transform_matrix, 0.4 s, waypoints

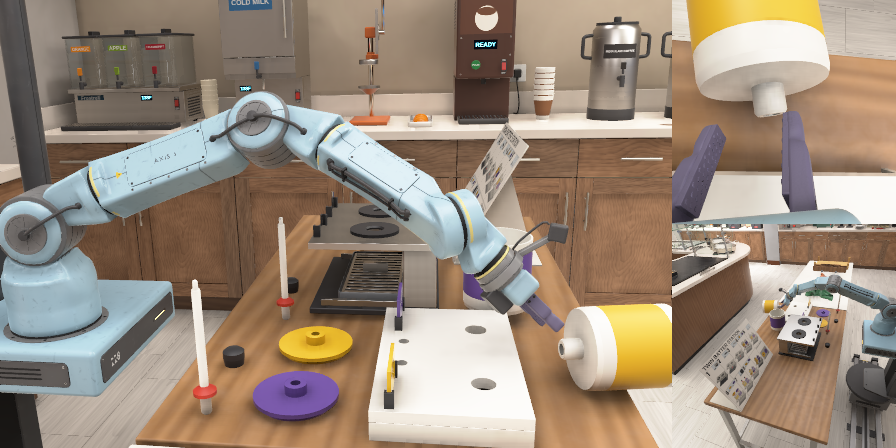R 860 -95 103, 71 -6 -70, 19 -94 27, 46. Base. Camera 693 -954 477, -14 95 -26, 99 14 -3
matrix: 0.676 0.186 0.713 0.860 0.323 -0.944 -0.060 -0.095 0.662 0.271 -0.699 0.103; gripper: 0.046
base: 0.000 0.000 0.000

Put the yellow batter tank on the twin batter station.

matrix: 0.664 0.190 0.723 0.889 0.330 -0.943 -0.055 -0.101 0.671 0.275 -0.688 0.068
